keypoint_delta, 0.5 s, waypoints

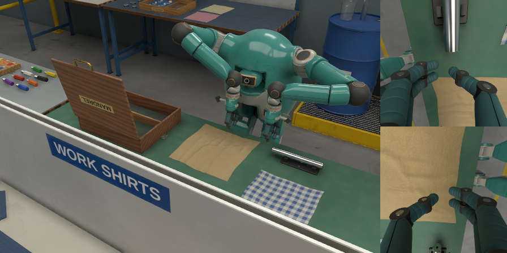R 176 916 1384, 0 100 1, 48 -1 88, 17, tips 0 -17 145, 12 17 147, -12 16 146. L 339 917 1280, 0 100 1, -63 1 -78, 16, tips 0 17 146, 12 -16 146, -12 -17 146. Base. Camera 983, -1 56 83, 100 2 0

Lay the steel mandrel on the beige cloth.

R656497375498500495506501501t500500500i500500500m500500500 L615500406500500492499500504t500500500i500500501m500500500 B500500500
